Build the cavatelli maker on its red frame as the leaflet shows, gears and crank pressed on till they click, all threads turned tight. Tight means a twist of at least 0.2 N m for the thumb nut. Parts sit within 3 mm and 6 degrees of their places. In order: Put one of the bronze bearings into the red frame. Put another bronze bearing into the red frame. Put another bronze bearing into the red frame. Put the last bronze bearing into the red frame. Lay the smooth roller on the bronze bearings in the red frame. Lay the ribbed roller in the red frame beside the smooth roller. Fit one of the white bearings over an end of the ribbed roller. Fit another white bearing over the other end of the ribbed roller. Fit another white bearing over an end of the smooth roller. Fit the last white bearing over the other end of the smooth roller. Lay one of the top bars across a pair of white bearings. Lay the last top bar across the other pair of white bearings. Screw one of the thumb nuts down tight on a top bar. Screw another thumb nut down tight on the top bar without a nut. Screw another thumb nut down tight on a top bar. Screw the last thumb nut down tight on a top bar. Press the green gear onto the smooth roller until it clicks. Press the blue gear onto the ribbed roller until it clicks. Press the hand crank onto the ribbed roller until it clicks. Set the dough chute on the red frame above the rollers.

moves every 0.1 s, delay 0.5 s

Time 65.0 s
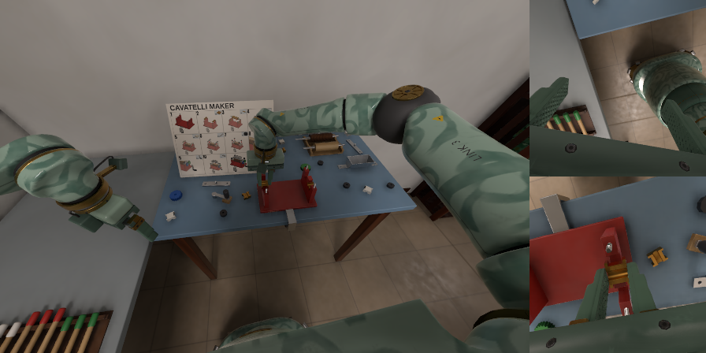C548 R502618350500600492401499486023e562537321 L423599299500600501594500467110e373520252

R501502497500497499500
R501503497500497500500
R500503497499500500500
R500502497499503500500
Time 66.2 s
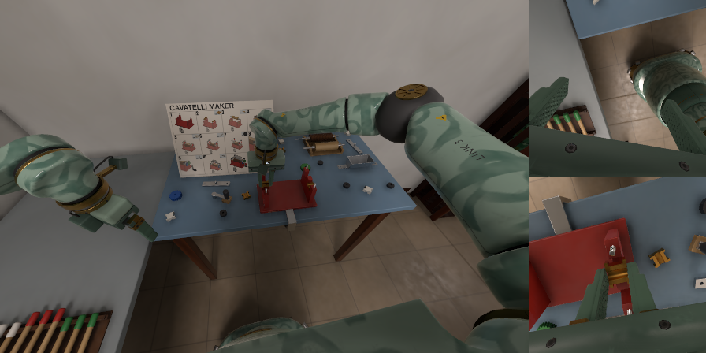C548 R503618349500600493401499487023e562536321 L423599299500600500594500467110e373520252

R499503501500499500500
hold
hold
R502497499502500499500
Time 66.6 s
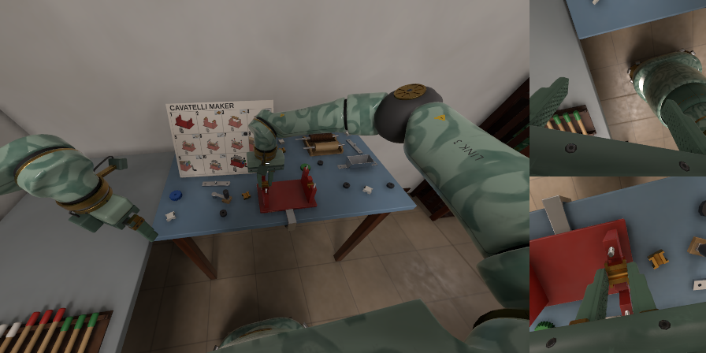C548 R503618349501600493401500486023e562536321 L423599299500600501594500467110e373520252

R504494498504499499500
hold
hold
R501499499
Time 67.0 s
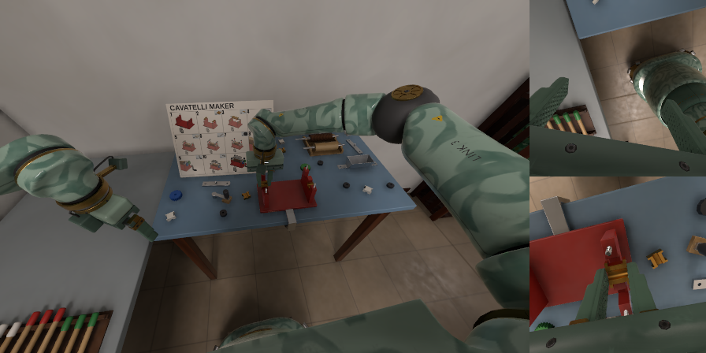C548 R502618349501600492401500487023e561537321 L423599299500600501594500467110e373520252

hold
hold
R501501500495500500500
R501503500489500500500
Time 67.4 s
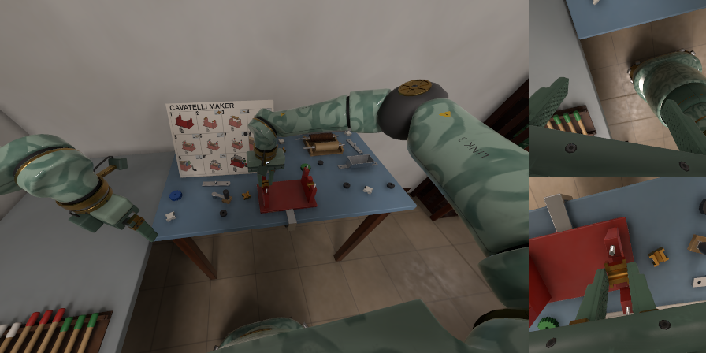C548 R503617349501600496401501486023e563535321 L423599299500600500594500467110e373520252

R501505500486500501500
R501504499489500501500
R501504499
R500506499
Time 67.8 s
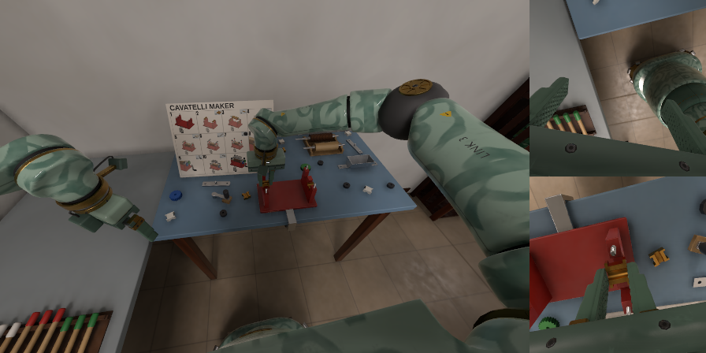C548 R503617349502600496401501486023e563534321 L423599299500600500594500467110e373520252

R499507500
R498507501
R498508502
R498509502501499500500
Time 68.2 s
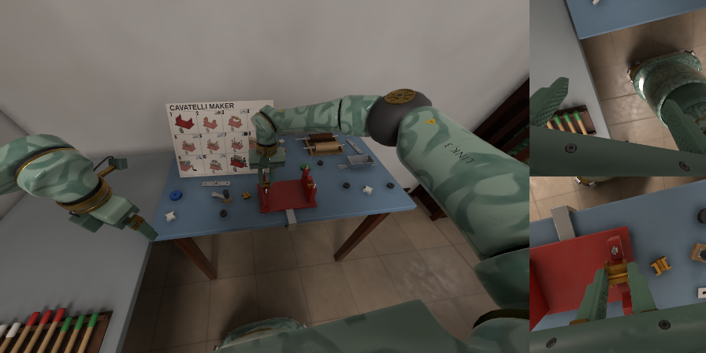C548 R504618349501598479401498486023e559538321 L423599299500600500594500467110e373520252

R499510500503499499500
R499511500504500499500
R500514499503500500500
R500516499
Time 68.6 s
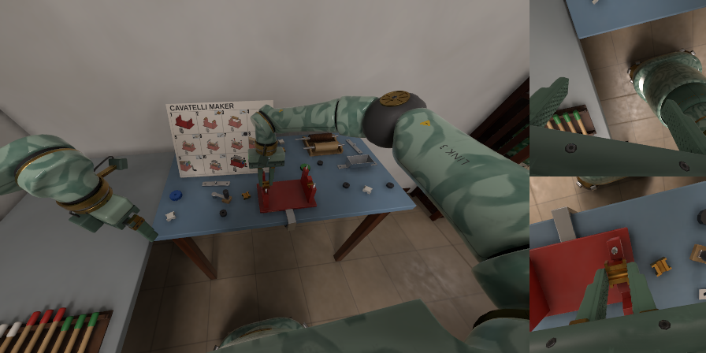C548 R503618349501598478401498486023e557539321 L423599299500600501594500467110e372521253

R499501501499500500500
hold
hold
hold
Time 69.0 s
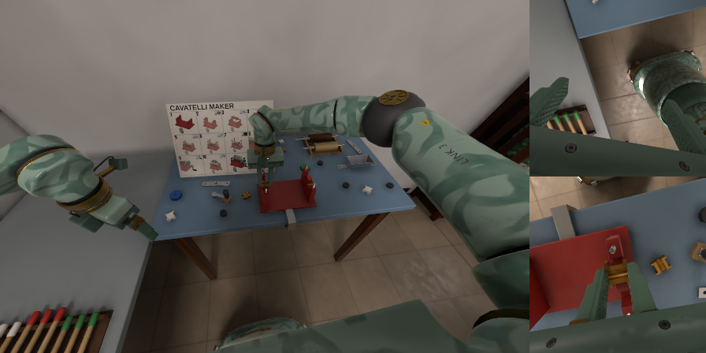C547 R503618350502598481401500486023e557538321 L423599299500600501594500467110e372521253

hold
hold
R500500500500499500500
R500501500
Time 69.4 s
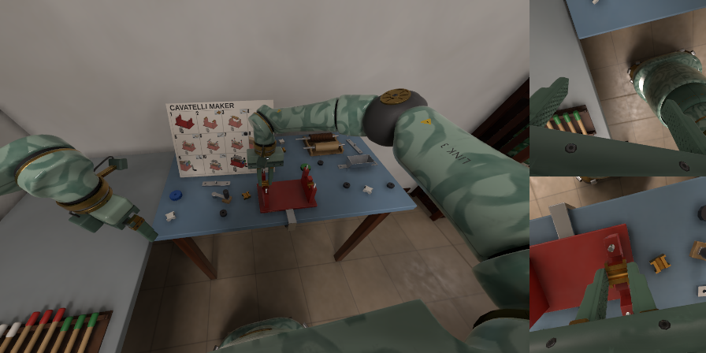C548 R503618349502598481401500486024e558538320 L423599299500600500594500467110e373520252

hold
R500502499
R500502500
hold
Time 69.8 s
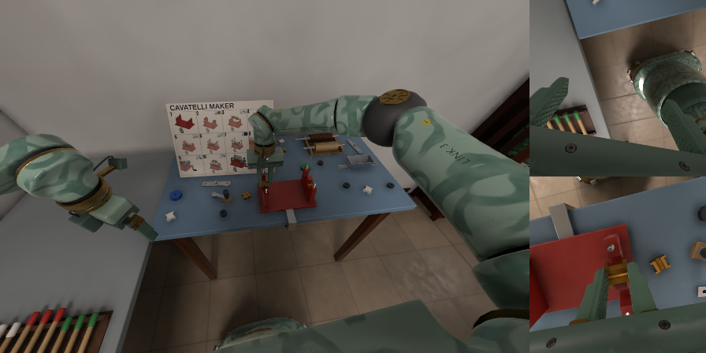C548 R503618349502598481401500486024e557538321 L423599299500600501594500467110e373520252

R501502501
R501502500
hold
R502502499
R501502498
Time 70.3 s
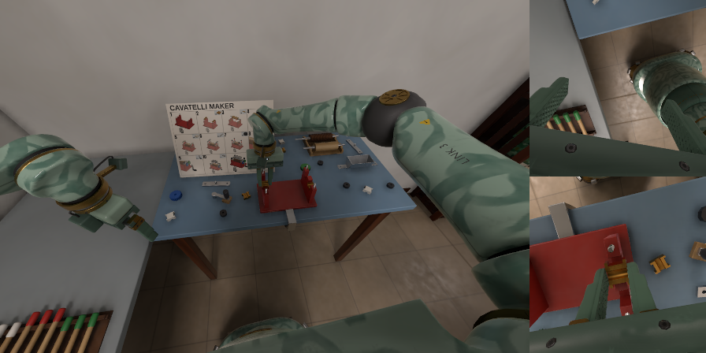C548 R503618349502598481401500486024e557538321 L423599299500600501594500467110e373520252

hold
R500502499
R499502499
R498502498
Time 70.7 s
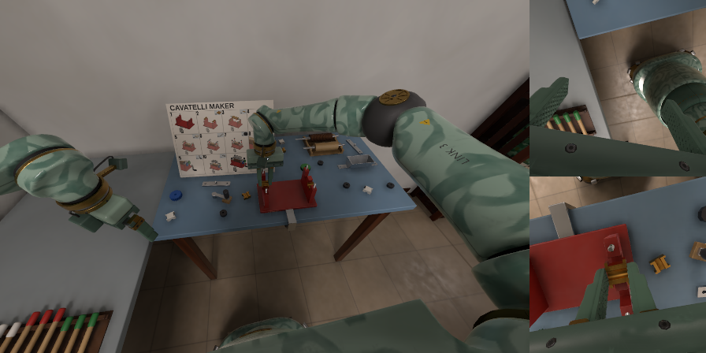C548 R503618350502598481401500485024e557538321 L423599299500600501594500467110e373520252

R498502499
R499502501
hold
R500502502
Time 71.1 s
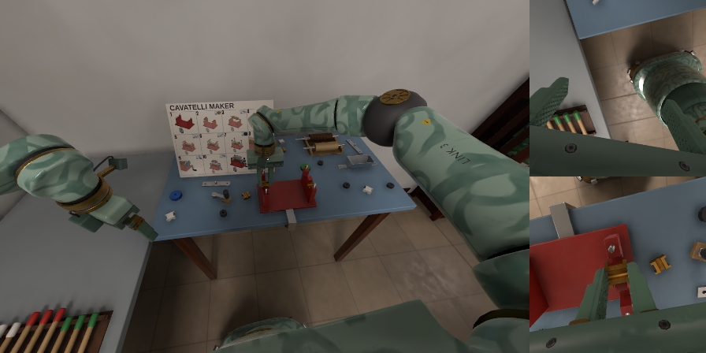C548 R503618349502598481401500485024e557538321 L423599299500600501594500467110e373520252

R501502502
R503502502501500500500
R503502502
R504502502
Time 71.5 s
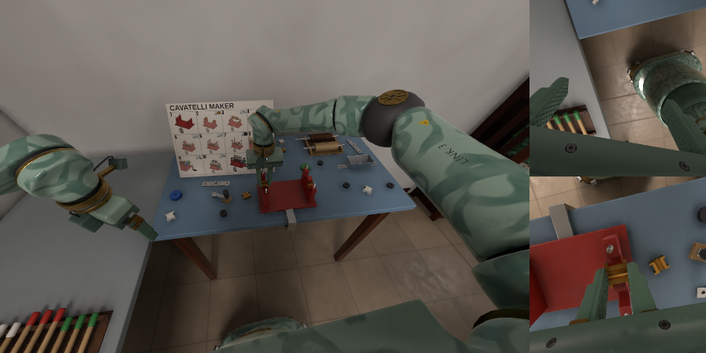C548 R502618350502598481401500485024e557538321 L423599299500600501594500467110e373520252

R504502500
R503502499
R502502498
R502502497
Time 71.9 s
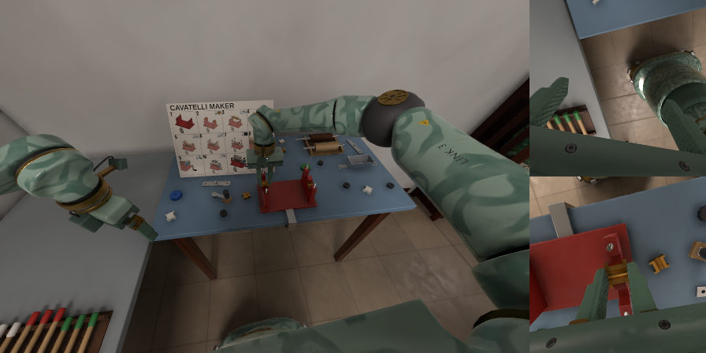C548 R502618350502598481401500485024e557538321 L423599299500600501594500467110e373520252

R501502496
R500502496
hold
R499502498
